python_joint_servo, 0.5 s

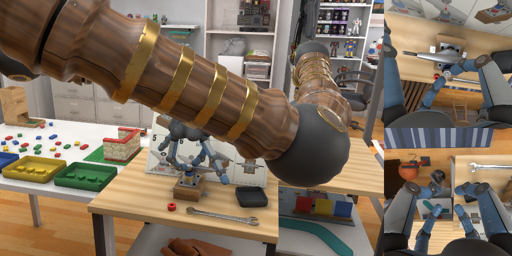R joints 72 59 -71 82 57 -102 -45, 657 -598 162, 0 0 -100, 69 72 0, 50, tips 0 -35 179, 35 0 178, 0 35 178, -35 0 178. L joints -28 69 -68 32 59 -84 -155, 688 -294 96, 1 0 -100, 84 -54 1, 21, tips 0 20 163, 145 0 159, 0 -20 163, -146 0 157. Torso joints 407. Base. Camera -173 -537 543, 91 25 -34, 27 -96 2
right.servo_j([1.249, 1.032, -1.232, 1.426, 0.998, -1.772, -0.783])
right.gripper.move(0.050)
right.move_thumb(0.000, -0.035, 0.179)
right.move_index(0.035, 0.000, 0.178)
right.move_middle(0.000, 0.035, 0.178)
right.move_ring(-0.035, 0.000, 0.178)
left.servo_j([-0.496, 1.206, -1.183, 0.558, 1.033, -1.467, -2.698])
left.gripper.move(0.021)
left.move_thumb(0.000, 0.020, 0.163)
left.move_index(0.145, 0.000, 0.159)
left.move_middle(0.000, -0.020, 0.163)
left.move_ring(-0.146, 0.000, 0.157)
torso.move(0.407)
base.move(0.000, 0.000, 0.000)

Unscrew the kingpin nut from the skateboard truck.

right.servo_j([1.249, 1.031, -1.233, 1.425, 0.997, -1.771, -0.784])
right.move_index(0.035, 0.000, 0.179)
right.move_middle(0.000, 0.035, 0.179)
right.move_ring(-0.035, 0.000, 0.179)
left.servo_j([-0.490, 1.222, -1.259, 0.553, 1.107, -1.450, -2.817])
left.gripper.move(0.020)
left.move_index(0.146, 0.000, 0.158)
left.move_ring(-0.146, 0.000, 0.158)
torso.move(0.408)
